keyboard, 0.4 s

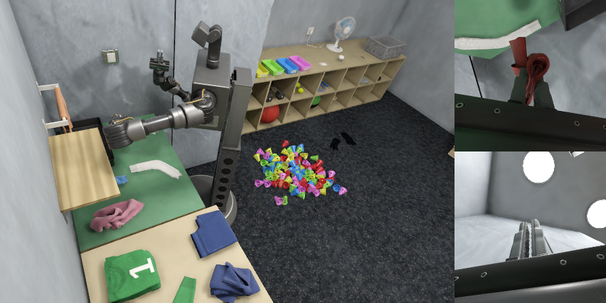R -262 766 1529, 10 -95 -29, 99 8 8, 6. L -450 1109 1313, -27 56 78, -86 -50 6, 12. Base. Camera 2058, 10 69 72, 99 -15 0

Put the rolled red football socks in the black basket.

R> z2 L> a44 f14 w1 k11 q3 j5 x6
